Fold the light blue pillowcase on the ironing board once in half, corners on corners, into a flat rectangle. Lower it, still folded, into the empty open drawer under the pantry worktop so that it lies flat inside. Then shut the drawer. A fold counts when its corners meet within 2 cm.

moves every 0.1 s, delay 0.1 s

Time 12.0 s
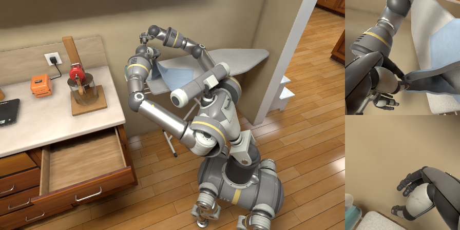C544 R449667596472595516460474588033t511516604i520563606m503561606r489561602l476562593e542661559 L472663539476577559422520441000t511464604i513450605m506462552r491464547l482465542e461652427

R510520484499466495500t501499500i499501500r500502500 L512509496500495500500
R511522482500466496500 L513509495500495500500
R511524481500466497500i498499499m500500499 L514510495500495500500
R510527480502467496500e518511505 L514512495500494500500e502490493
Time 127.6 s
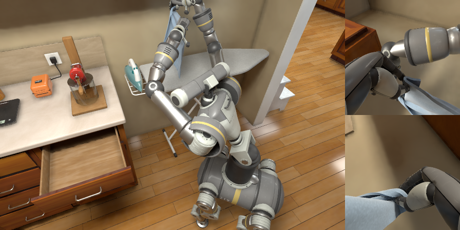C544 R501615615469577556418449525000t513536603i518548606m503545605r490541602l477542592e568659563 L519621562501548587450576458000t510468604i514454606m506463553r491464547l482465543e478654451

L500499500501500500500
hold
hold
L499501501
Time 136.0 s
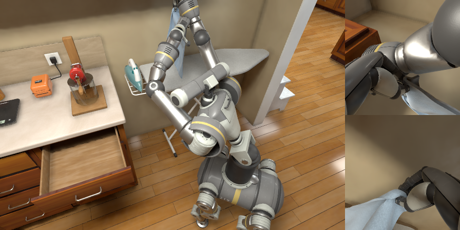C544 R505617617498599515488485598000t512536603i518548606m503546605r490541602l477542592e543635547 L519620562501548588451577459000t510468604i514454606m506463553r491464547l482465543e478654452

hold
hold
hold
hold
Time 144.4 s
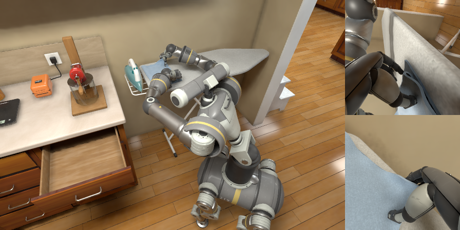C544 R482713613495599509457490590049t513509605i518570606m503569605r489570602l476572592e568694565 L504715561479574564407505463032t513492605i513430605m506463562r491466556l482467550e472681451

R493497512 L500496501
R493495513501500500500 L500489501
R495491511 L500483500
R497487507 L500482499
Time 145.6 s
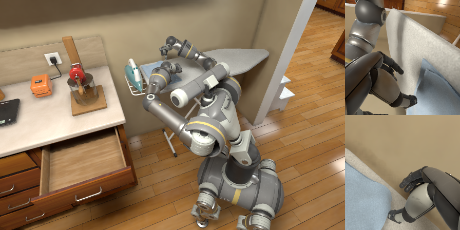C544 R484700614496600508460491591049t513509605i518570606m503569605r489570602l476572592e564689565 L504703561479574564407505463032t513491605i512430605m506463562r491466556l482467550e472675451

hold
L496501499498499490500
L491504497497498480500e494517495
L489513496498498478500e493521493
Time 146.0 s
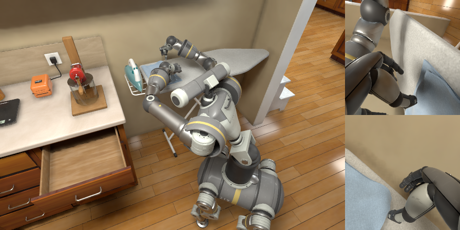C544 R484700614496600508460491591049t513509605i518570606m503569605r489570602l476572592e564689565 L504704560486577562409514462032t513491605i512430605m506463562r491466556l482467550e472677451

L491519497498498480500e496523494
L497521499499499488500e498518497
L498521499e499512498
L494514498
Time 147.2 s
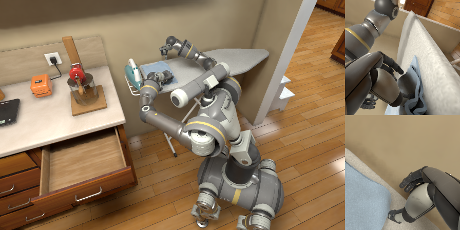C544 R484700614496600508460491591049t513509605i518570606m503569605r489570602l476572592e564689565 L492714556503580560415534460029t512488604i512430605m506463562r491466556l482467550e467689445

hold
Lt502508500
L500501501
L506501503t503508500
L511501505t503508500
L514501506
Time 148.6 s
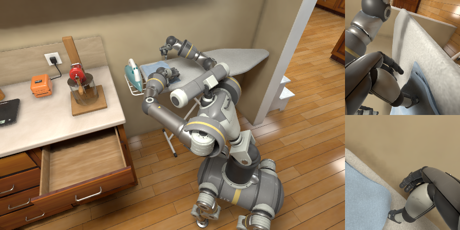C544 R484700614496600508460491591049t513509605i518570606m503569605r489570602l476572592e564689565 L502712560489581558411518459032t516491605i512430605m506463562r491466556l482467550e471680450

L506501501497501523500e512477510
L506501501496501523500t497501500e514486511
L505501501497501522500e513490510
L504501500498500514500e508494506
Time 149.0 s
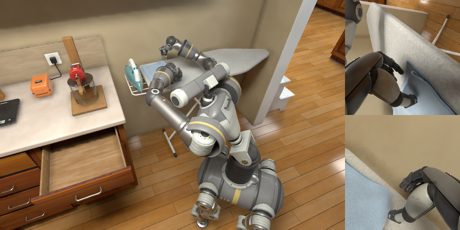C544 R484700614496600508460491591049t513509605i518570606m503569605r489570602l476572592e564689565 L504712560462575554410483460032t513491605i512430605m506463562r491466556l482467550e476670454

Le503498502
L499500500
hold
hold
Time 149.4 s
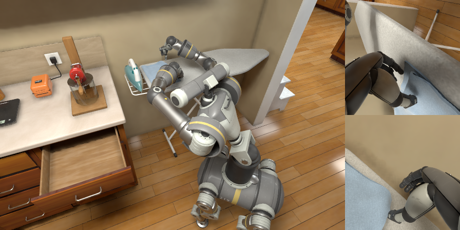C544 R484700614496600508460491591049t513509605i518570606m503569605r489570602l476572592e564689565 L504712560456572553411476460032t513491605i512430605m506463562r491466556l482467550e478668456

hold
L498505499501501500500
L496509497e494511497
L493508496e493513495
L492503496e493509495
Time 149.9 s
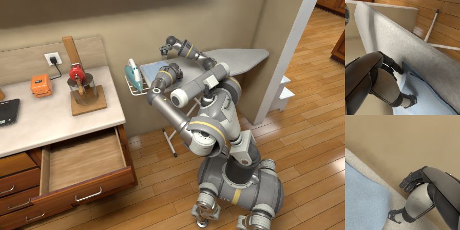C544 R484700614496600508460491591049t513509605i518570606m503569605r489570602l476572592e564689565 L503714559457572554411476461032t513491605i512430605m506463562r491466556l482467550e477670455

L492500495
L492499496
L494496497
L495494497
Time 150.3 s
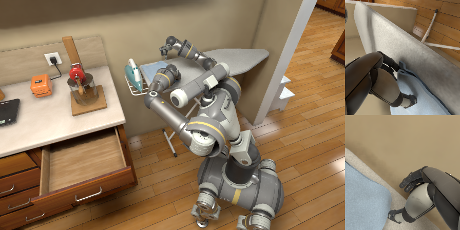C544 R484700614496600508460491591049t513509605i518570606m503569605r489570602l476572592e564689565 L500715558457572554411476461032t513491605i512430605m506463562r491466556l482467550e474672453

L495493498
L495493498
L495493497
L495493497
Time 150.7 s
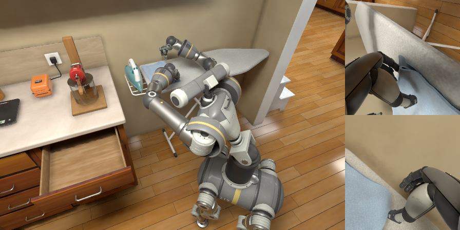C544 R484700614496600508460491591049t513509605i518570606m503569605r489570602l476572592e564689565 L497711556457572554411476461032t513491605i512430605m506463562r491466556l482467550e472671451

L494493497
L493493497
L495491497
L498488499
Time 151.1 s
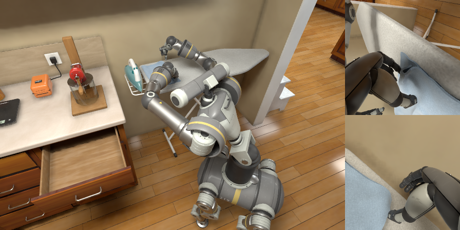C544 R484700614496600508460491591049t513509605i518570606m503569605r489570602l476572592e564689565 L495709555457572554411476461032t513491605i512430605m506463562r491466556l482467550e471670450

L500485500e503487500
L501485501e504485500
L502490501
L501498500
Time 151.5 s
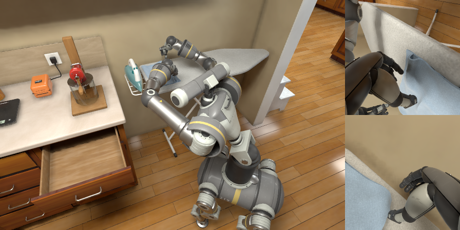C544 R484700614496600508460491591049t513509605i518570606m503569605r489570602l476572592e564689565 L495702555457572554411476461032t513491605i512430605m506463562r491466556l482467550e472666449

hold
hold
hold
hold
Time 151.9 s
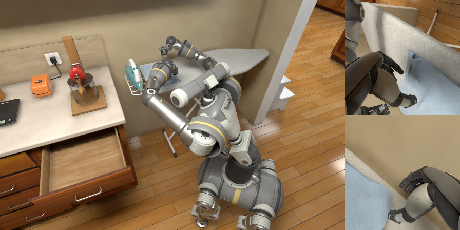C544 R484700614496600508460491591049t513509605i518570606m503569605r489570602l476572592e564689565 L495702555457572554411476461032t513491605i512430605m506463562r491466556l482467550e472665449

L505505494501501500500
L511509487503501501500e489505490
L512515484504501502500e487511488
L512521485503501502500e490511490
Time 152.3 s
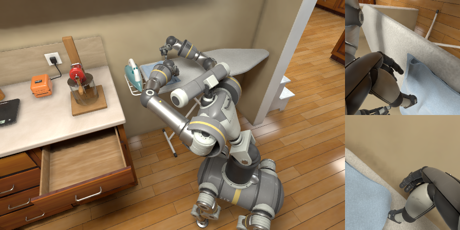C544 R484700614496600508460491591049t513509605i518570606m503569605r489570602l476572592e564689565 L497703552457570556411476461032t513491605i512430605m506463562r491466556l482467550e470666447

L508524492502500501500
L503523500
L497516507
L494506510
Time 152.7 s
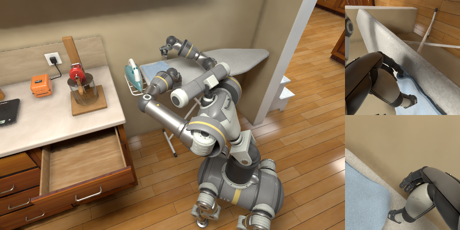C544 R484700614496600508460491591049t513509605i518570606m503569605r489570602l476572592e564689565 L501714549456568559411476461032t513491605i512430605m506463562r491466556l482467550e468672446

L497500510
L499499509
L502499508
L506499507
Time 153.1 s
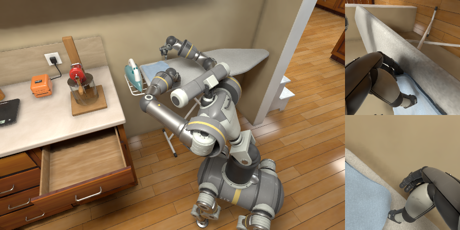C544 R484700614496600508460491591049t513509605i518570606m503569605r489570602l476572592e564689565 L499715553456568559411476461032t513491605i512430605m506463562r491466556l482467550e469673448

L508499506
L508499505
L508500505
L508500504
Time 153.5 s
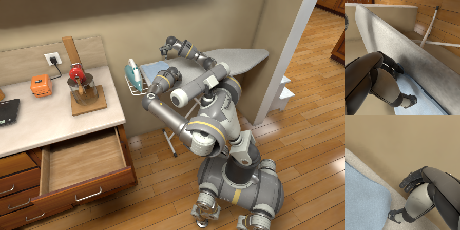C544 R484700614496600508460491591049t513509605i518570606m503569605r489570602l476572592e564689565 L502714556456568559411476461032t513491605i512430605m506463562r491466556l482467550e472674451

L509500502
L510500499
L509499495
L508497493
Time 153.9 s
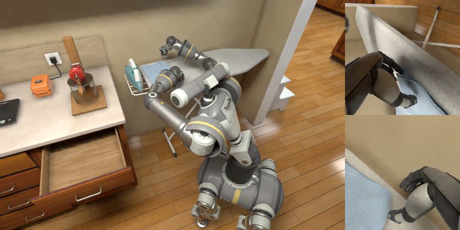C544 R484700614496600508460491591049t513509605i518570606m503569605r489570602l476572592e564689565 L506714556456568559411476461032t513491605i512430605m506463562r491466556l482467550e474673452

L505494492
L502491491
L498486492
L493482494
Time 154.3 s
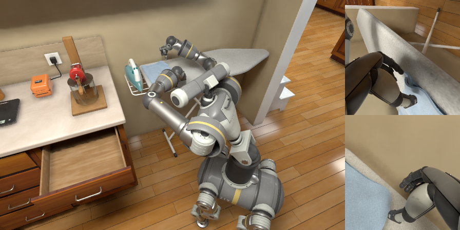C544 R484700614496600508460491591049t513509605i518570606m503569605r489570602l476572592e564689565 L508711552456568559411476461032t513491605i512430605m506463562r491466556l482467550e472670450

L490481497
L490484499
L493491501
L498497501
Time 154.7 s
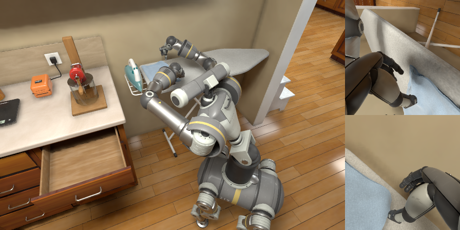C544 R484700614496600508460491591049t513509605i518570606m503569605r489570602l476572592e564689565 L505704551456568559411476461032t513491605i512430605m506463562r491466556l482467550e470668448

hold
hold
R504501489500499499500t500502500i500499500m500499500r500498500l500499500 L493500499499493495500t500499500i500502500
R508502477i500500499m500500501r500497500l500496500 L485500499498486490500
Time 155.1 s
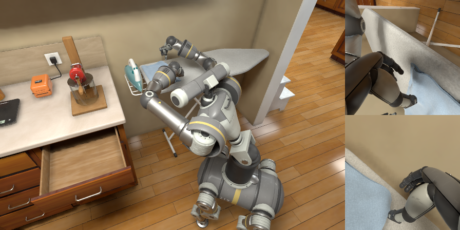C544 R484700614496600508460491591049t513509605i518570606m503569605r489570602l476572592e564689565 L504703551456568559411476461032t513491605i512430605m506463562r491466556l482467550e470668448

R510502472499499500500t500507500i500497500m500498500 L482500500497482487500t500494500i500507500r500500499
R510503471498498500500t500501500i500499500m500499500r500499500l501500500 L481500500497480485500t500499500i500501500r501500500
R511503471t500502500i500499500r500499500l500499500 L481501500497479485500t500499500i500502500
R510503471499498499500t500509499i500494500m500497500 L481501499496479485500t500500499i500499500e498498497
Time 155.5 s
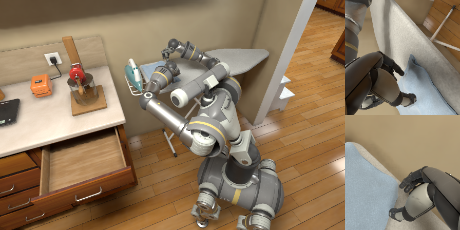C544 R488701603497600507457492590043t513513605i518568605m503568605r490567602l477569592e572689565 L497703551456578544421490440026t513488605i512435605m506463562r491466555l482467550e469669447

R510502472t499500500i500499500m500499500l500499500 L481500499496480485500t500499500
R510502472499498500500t500499500i500499500m500499500 L481499500497480486500r499500500
R510503472499498500500t500495500 L481500500497480486500
R510503472498499499500 L481501499496480485500
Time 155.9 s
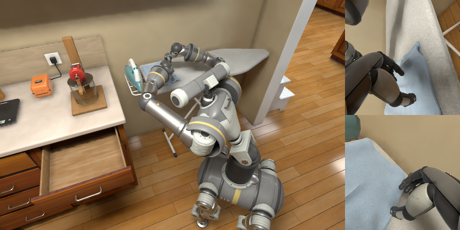C544 R492702590497600506455493589039t512515604i518566605m503567605r490567602l477569592e579688565 L489704550464590527443502418027t513488604i512434605m506463562r492466556l482467550e468669446

R509503472498499499500 L481501499496479485500
R509503471499498499500 L480500499497479486500
R511503471499498499500 L480500499497480486500e499498499
R510502471499498500500 L479501499497480485500
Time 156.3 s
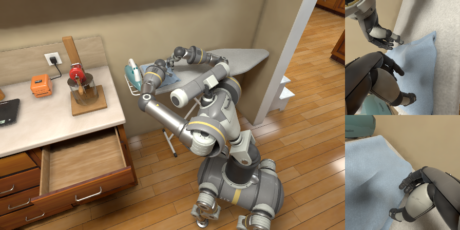C544 R497704577498600505453495588042t513512604i518566605m503567605r490567602l477569592e584687565 L481705549480597512473506404026t513487605i512434605m506463562r491466556l482467550e468670445

R510502473499498500500 L480501499497481487500
R509503476 L483501499497484489500
R505502486499499499500 L491500499498491493500
R501500495
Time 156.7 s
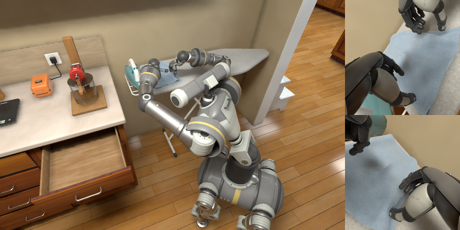C544 R501705565498600504451496587042t513512604i518566605m503567605r490567602l477569592e587685564 L473705548498600504502504400026t513487605i512434605m506463562r491466556l482467550e468671446

hold
R500500500
R499501500 L500501500
R497506499500499500500 L499506500500502500500
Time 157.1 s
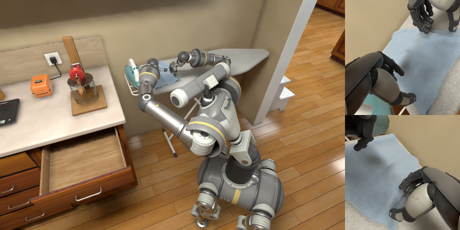C544 R501705564499600503450497587042t513512604i518566605m503567605r490567602l477569592e587685564 L472705548500600504504504400026t513487605i512434605m506463562r491466556l482467550e468671446

R495512498500498501500e500499499 L499512499500504500500
R495518498500498501500e502499499 L499518498500505500500
R496520498 L500520498500504501500
R497520499500499500500 L500520499500502500500
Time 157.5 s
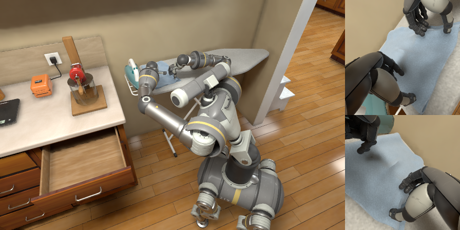C544 R500711563498600503448496585042t513512604i518566605m503567605r490567602l477569592e587685564 L472711548500600504499504400026t513487605i512434605m506463562r491466556l482467550e467674445

R499516500 L499515500
R501508500 L500508500
hold
L500504500t500501500
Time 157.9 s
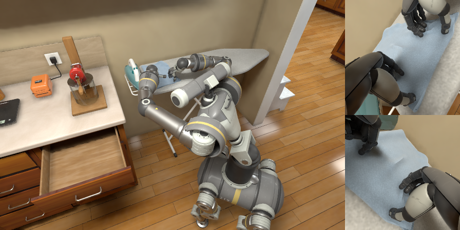C544 R499716563497600504448496585041t513513604i518566605m503567605r490567602l477569592e588686564 L472716547500600504498504400026t512487605i512434605m506463562r491466556l482467550e467678445

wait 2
Rt499502500i500498500m501498500r500498500l500499500 Lt500499500i500502500
R499502500t500505500i500495500m500495500r500495500l500496500 L500502501t500495500i500505500
hold
Ri500495500m500496500r500494500l500496500 L499503500i500505500
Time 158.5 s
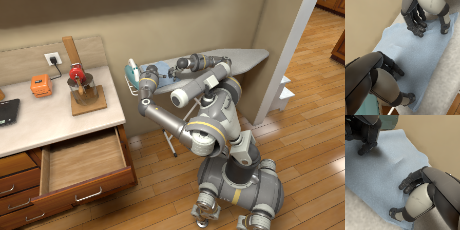C544 R499716562498600503448496585038t513513604i518564605m503564605r490564603l477567592e588686564 L472716547500600504498504400025t512487604i512436605m506463562r491466556l482467550e467678445

Ri500495500m500496500r500494500l500496500 Li501505500
Rt500504500i500495500m500496500r500494500l500496500 Lt500495500i500505500
Rt500505500i500495500m500496500r500494500l500496500 Li500505500
Ri500494500m500495500r500494500l500495500 Li500505500
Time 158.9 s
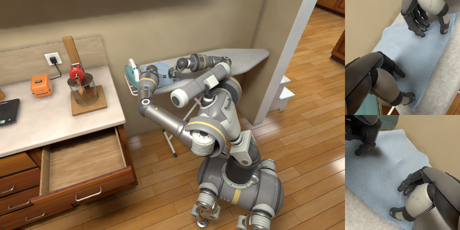C544 R499716562498600503448496585032t512514604i518559606m503559605r490557603l477561592e588686564 L472716547500600504498504400021t512486605i512440605m506463562r491466556l482467550e467678445

Rt500505500i500494500r500494500l500495500 Lt500494500i500506500
Rt500506500i500494500m500495500r500494500l500495500 Li500506500
Ri500493500m500495500r500495499l500495500 Lt500498500i500506500
Rt500507500i500493499m500495500l500494500 Li501507500
